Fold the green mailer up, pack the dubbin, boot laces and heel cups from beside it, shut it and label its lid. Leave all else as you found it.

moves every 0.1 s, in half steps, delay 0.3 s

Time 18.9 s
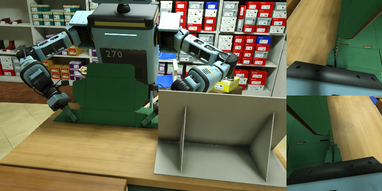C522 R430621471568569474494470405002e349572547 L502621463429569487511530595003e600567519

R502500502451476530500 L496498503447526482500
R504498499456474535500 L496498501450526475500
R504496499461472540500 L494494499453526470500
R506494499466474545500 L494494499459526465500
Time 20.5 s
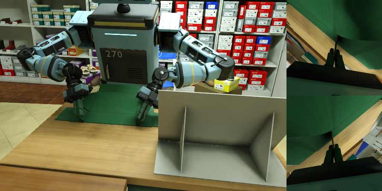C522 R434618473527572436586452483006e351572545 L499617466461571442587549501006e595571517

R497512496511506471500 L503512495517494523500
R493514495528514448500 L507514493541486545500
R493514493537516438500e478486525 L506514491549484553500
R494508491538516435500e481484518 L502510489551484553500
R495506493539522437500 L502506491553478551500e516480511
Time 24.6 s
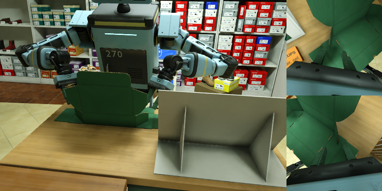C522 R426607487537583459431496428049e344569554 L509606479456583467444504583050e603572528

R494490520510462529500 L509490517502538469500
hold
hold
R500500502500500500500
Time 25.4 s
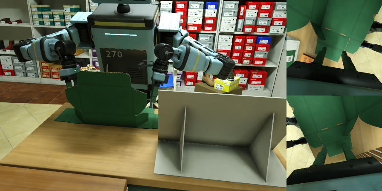C522 R424603495516597485480488403049e349561541 L512603486481597487498512599050e594569514

R504494509 B454502524
B457501522
B468501517
B485501508
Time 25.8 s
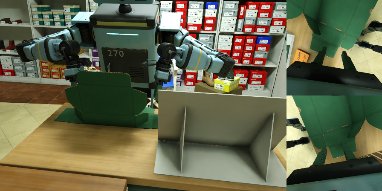C522 R429604501517598486484488402049e353561546 L518603496482598487494512599050e599569528

hold
hold
hold
hold
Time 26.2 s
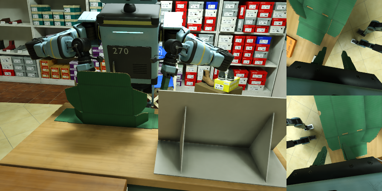C522 R437603515517597486489487401049e359561554 L526602514483597485489513599050e605569548

hold
hold
hold
R488512500501468506500 L484512489499538494500
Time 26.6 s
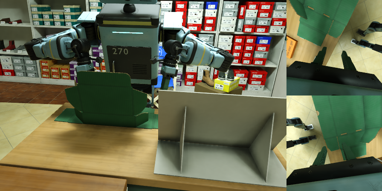C522 R437603513517597486489488401049e359561553 L526603512483597486489512599050e605569547

R476524503500436510500 L468524480500578490500
R471530500500426510500 L460528475500592488500
R473530499502426512500 L464528474500592488500
R478530502502426512500 L469530478500592488500
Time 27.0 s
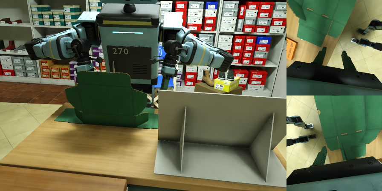C522 R436604513517598488499488401049e359561554 L525604511483598488501513599050e603570546

R482530502498424513500 L474532483498592490500
R486536501496418509500e500500500 L479536488493592493500
R494540499493412504500e498502502 L484540493489592498500
R500544500490408502500e498506502 L487542496490592502500
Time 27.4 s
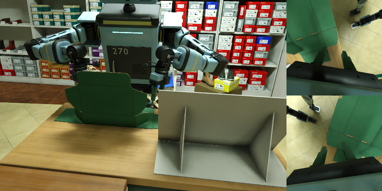C522 R430611513513599497553491416049e358561555 L517610506487599499566509575050e593572537

R502544502490414502500 L492544500490586502500
R502538500494448501500 L498540500494552501500
R502534500498482498500 L500532502498518500500
R502520500 L500518500
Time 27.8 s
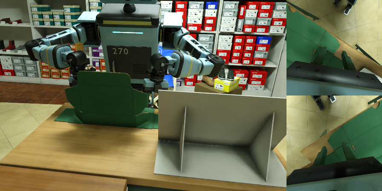C522 R429620513510600499594490467049e358562555 L513619504490599502599510514050e589573534

L500512500
hold
hold
R516510501500500498500 L486508503
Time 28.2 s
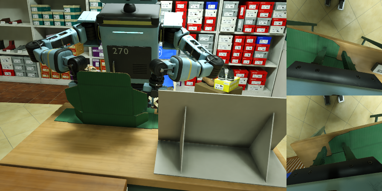C522 R429625514510600498599490490049e359563555 L513624504490599500599510490050e589574535

R529506500 L475504507500500500500
R531504502501500496500 L473502507
R523502502 L480500504
R515492501498500492500 L490490502501498506500
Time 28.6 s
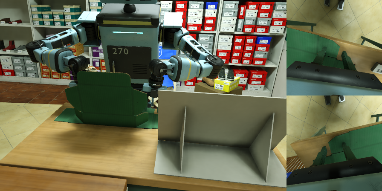C522 R429625514508600499599492490051e360564554 L512624504492600501599508490051e588575534

R515478501498500488500 L490478502502500510500
R516466499497502486500 L484466503501500514500
R516464499497500486500 L485466505501500514500
R502486502500500488500 L498486502502500512500
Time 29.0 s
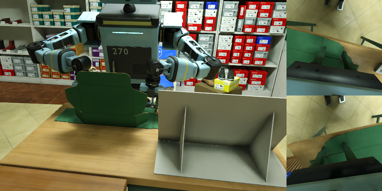C522 R432625514508600499599492490051e361564552 L510624505492600501599508490051e586575533

R489512504500500490500 L512512500
R486528503 L516526497501500506500
R492528500 L508530498
R508520498 L494520501
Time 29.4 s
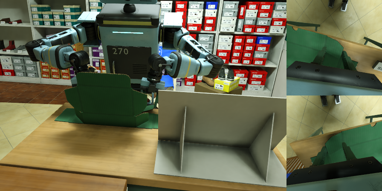C522 R433619514515599498598485490050e359562554 L509619505485599501598515490050e588573534

R520504498500500498500 L482504502
R520486498498500490500 L480486502502500510500
R516468499498500480500 L484466503502500520500
R522458500497498474500 L479458506503500526500
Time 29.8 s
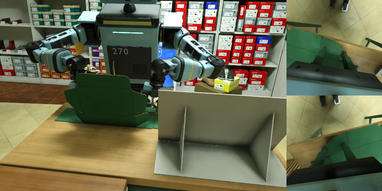C522 R432624514517599498598483490050e358565556 L511624505483599502598517490050e590575536

R530458498497498472500 L471460506503500526500
R536464497497500472500 L465466507503502526500
R532474496495500476464 L466472505503500524464
R520498498489504488500 L480496504493496516500
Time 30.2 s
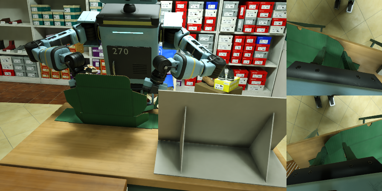C522 R434618514526596497596473490051e356564558 L508618505473596502596527491052e592574537

R508524500483508497500e491506518 L493524504485492507500e518508521
R502536502480510500500 L498536502480490504500
R500534500480508502500 L500534500480492504500
R500522500488506502500 L500522500488496502500
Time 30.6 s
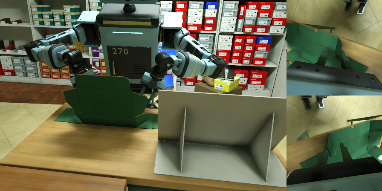C522 R440614513541591492591459491030e354565560 L502613505459591501591541491030e593576539

L500508500496498501500
R500500500
R500500500500500500486 L500500500500500500486
hold
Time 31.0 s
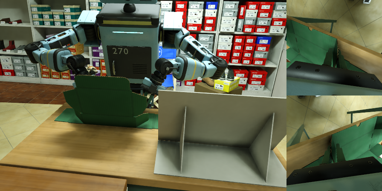C522 R440620513539589479590458491014e353567564 L502619506457589487590542490014e596578544

hold
hold
hold
hold
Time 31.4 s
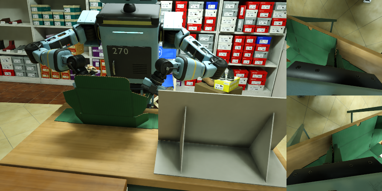C522 R440620513539589478590458490002e353567564 L502620506457589487590542491003e596578544

R499498494525500493504 L499496494527498501504
R498492490550500486500 L500492488553498502500
R497490484559504480500 L500490482562496504500
R497492484559508478500 L500492482562490504500
R495494483555514477500 L501494484558484507500
R495496483553522477500 L502496481556478507500
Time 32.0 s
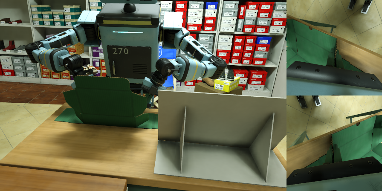C522 R440619512543590494588456482002e355566561 L502618505456590504590544499002e593577540

R493500483549532478500 L502502481553468508500
R491506483544540483500 L504506481546458505504
R491508485539548490504e491510514 L507508484539452501500
R490512490536552499504e480502522 L507512486535448493504
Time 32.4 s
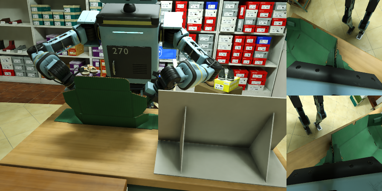C522 R439617508559577525577455455003e360569556 L502617501447577537585545528003e585579535

R488516492536556505504e475498529 L508514490532444486504
R486518493533556514504 L510518490528444478504
R487520494535554522504 L511518492529446470504
R485522499540552527504 L513520495532448465504e530478508
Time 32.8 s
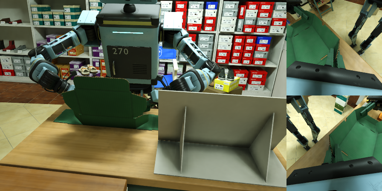C522 R438617506576561524552466422007e359573559 L503617498431560540567534566008e586583538

R487518505544548526500 L513518502536452464500
R491512506547542523504 L509510504538458466504
R495506505548538517504 L507506503543462469504
R498504502549534513504 L502502502546466475504
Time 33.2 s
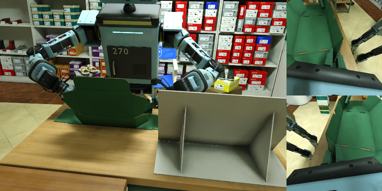C522 R436620504577563510519492402007e355571564 L505619496426563526539508592008e593581543

R500502500553528510500e513488475 L500502502549470478500
R500500498556526507500 L500502500551474478500
R502500498555524510504 L500500498552476475504
R502498498554524514500 L500500498552476473500
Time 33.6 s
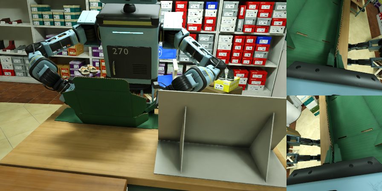C522 R435621505572568512489529405003e354568562 L506621497432568527508471595003e593579541

R502496500553524520500 L498498498547476468500
R504496499550526525500e522478467 L496496499541474461500e474478471
R506496499547526532500 L494496501537474458500
R506494499544524536500 L492496502534474455500
